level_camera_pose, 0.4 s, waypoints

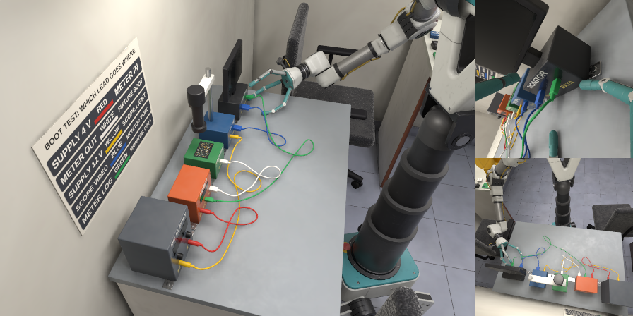R 64 797 1089, -84 22 -49, 20 98 9, 107, tips 0 -65 199, 41 27 198, -57 32 199. Base. Camera 1635, 0 71 70, 100 0 0
R516699522416522451520598509107t500500500i500500500m500500500 B500500500

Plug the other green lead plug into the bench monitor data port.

R514700524415521451519598509147i561511490m501503500
